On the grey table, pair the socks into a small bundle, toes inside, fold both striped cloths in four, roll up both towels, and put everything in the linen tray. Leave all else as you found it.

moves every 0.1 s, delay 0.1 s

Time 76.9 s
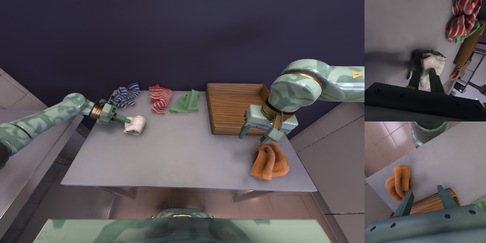C551 R562592307500600500404500528060e626523276 L434626350575566503566425503022e385567280 E500552

L482486500499500511500
L483485500500500511500
L488487499500501511515
L495488499499501512500
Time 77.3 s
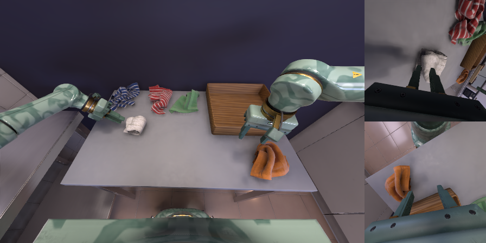C551 R562592307500600500404500528060e626523276 L427620350563577503577437503022e382560279 E500552

L502489500499501514520
L508490501500502515500
L512490501500502515515
L515490501499502514500
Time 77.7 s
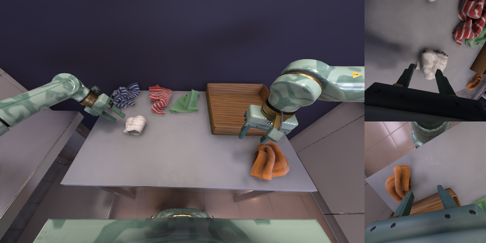C551 R562592307500600500404500528060e626523276 L427616350547588501588453502054e381555281 E500552

L516491501499501515516
L516492501500501515500
L515492501500502514515
L513493500500502514500
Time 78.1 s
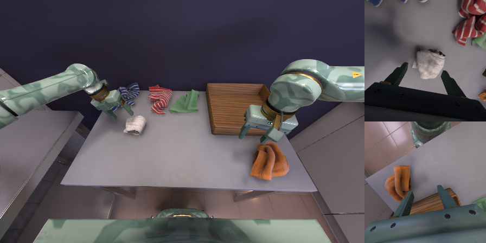C551 R562592307500600500404500528060e626523276 L433612351527596500596473501085e385551287 E500552

L510494500500501514500
L506496500500501509500
L502498500
hold
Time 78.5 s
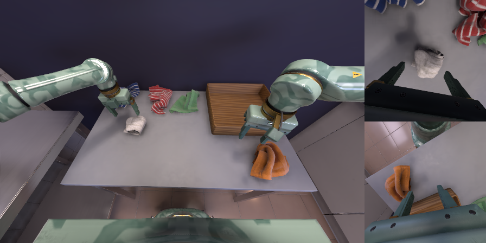C551 R562593307500600500404500528060e626523276 L438610351509600500600491499100e391548292 E500552

hold
L502504498503500501503
L505508497506500502505
L507511496508501503500
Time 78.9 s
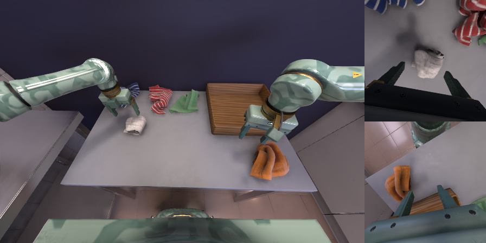C551 R562592307500600500404500528060e626523276 L438611351508600502600492498101e390548292 E500552

L508512496508501503503
L508513496508501503500
L507514496508501503500
L505514497508501503500
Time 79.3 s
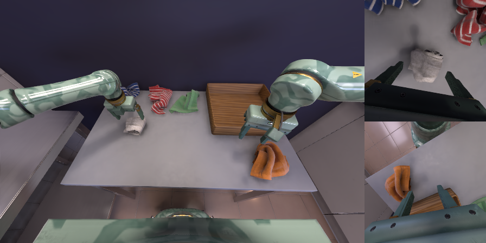C551 R562592307500600500404500528060e626523276 L441616349504599513600497497108e389551291 E500552

L503514497507501502500
L501514499505501501500e500505498
L500515500503500501500
L500515501
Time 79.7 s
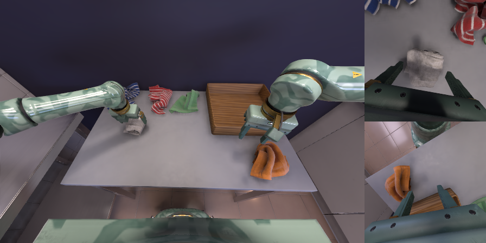C551 R562593307500600500404500528060e626523276 L443622349501597522600500495108e389554289 E500552

L500516501501500500500
L500516502
L500515502502500500500
L500513502
